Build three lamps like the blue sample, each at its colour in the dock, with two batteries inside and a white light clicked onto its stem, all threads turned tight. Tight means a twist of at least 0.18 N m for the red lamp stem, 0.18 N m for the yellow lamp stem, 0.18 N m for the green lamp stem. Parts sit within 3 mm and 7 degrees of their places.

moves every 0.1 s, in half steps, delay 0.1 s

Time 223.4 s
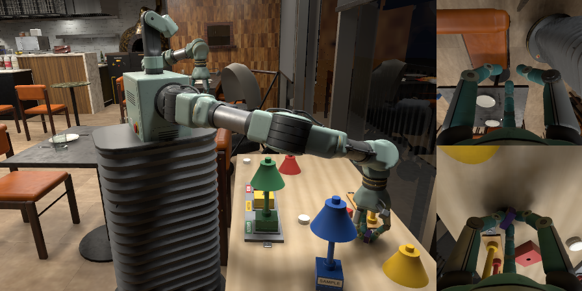C519 R604634442500600500420500560019t500484648i515510648m486510648e539552423 L476568651500600500541500409029t500523646i520489646m481489646e411527669

R490456508500486500500
R480438519500462500500
R467434532500434500500
R452444546500408500500
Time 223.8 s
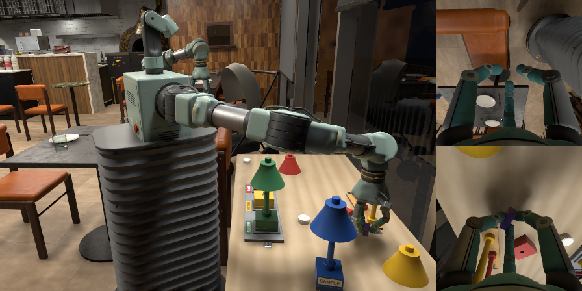C519 R602628444500600500413500549018t500484648i515509647m486509647e538550422 L476568651500600500541500409029t500523646i520489646m481489646e411527669

R442452558500394500500
R434458567500390500500
R429462574500388500500
R424466579500388500500
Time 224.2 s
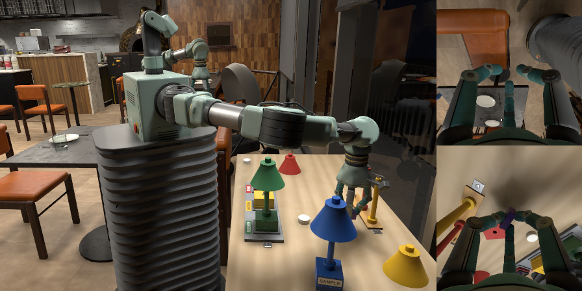C519 R593621454500600500400500493018t500484648i515509647m486509647e534547418 L476568651500600500541500409029t500523646i520489646m481489646e411527669

R421468583500388500500
R419472584500388500500e505484505 Le504500501
R416472588500388502500
R415476590500388502500
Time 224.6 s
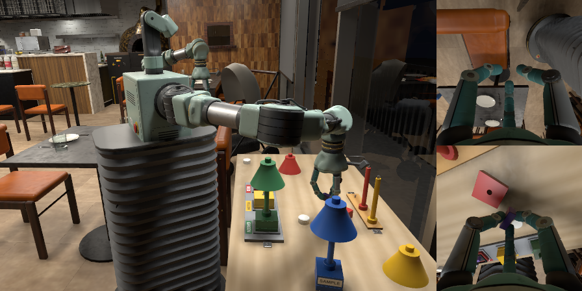C519 R580616468501600500425500434018t500484648i515509647m486509647e533545416 L476568651500600500541500409029t500523646i520489646m481489646e411527669

R414478589500388502500
R414480589500388500500
R414482589500388500500
R414484589500388500500e540478546
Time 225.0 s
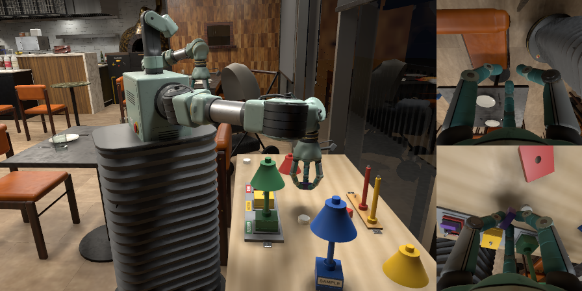C519 R567613483501600499480500402018t500484648i515509647m486509647e536543419 L476568651500600500541500409029t500523646i520489646m481489646e411528669

R414488589500388502500
R416490588500388502500
R417494584500390502500
R421496583500390502500
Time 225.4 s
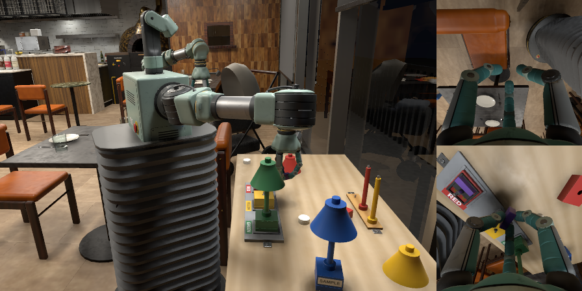C519 R553611498501600499543499410018t500484648i515509647m486509647e543539428 L476568651500600500541500409029t500523646i520489646m481489646e411527669

R422500579500388502500
R426504575500390502500
R429510572500394500500e544484600
R437522563500410500500e538492599
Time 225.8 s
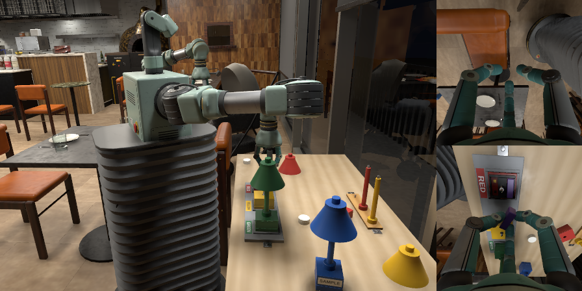C519 R541611511501600499588499453018t500484648i515509647m486509647e552536443 L476568651500600500541500409029t500523646i520489646m481489646e411528669

R447538553502432500500
R460548537502456502500
R476554520
R491544506
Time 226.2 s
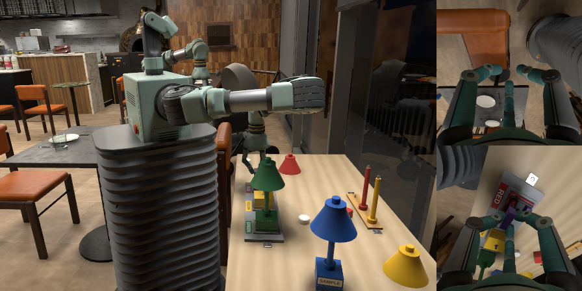C519 R532618520501600499599499490018t500484648i515509647m486509647e558537458 L476568651500600500541500409029t500523646i520489646m481489646e411528669

R498528500
hold
R498502498
hold
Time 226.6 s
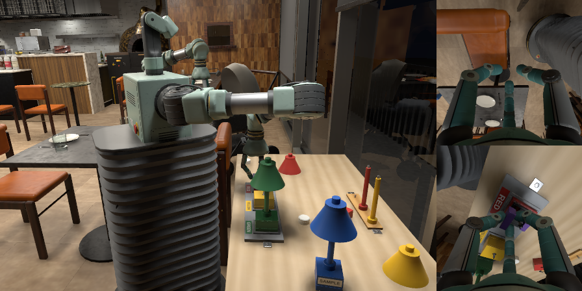C519 R532623521500600500600500492018t500484648i515509647m486509647e559541460 L476568651500600500541500409029t500523646i520489646m481489646e411528669

hold
hold
hold
R501498496
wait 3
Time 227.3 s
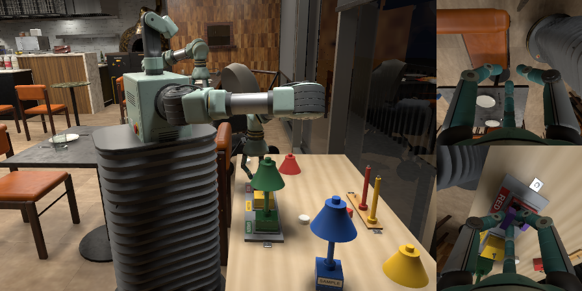C519 R532623521500600500600500492018t500484648i515509647m486509647e559541460 L476568651500600500541500409029t500523646i520489646m481489646e411528669

R507502497508500512500
R513504496516500523500
R521508496522500533500
R521508496524500535500
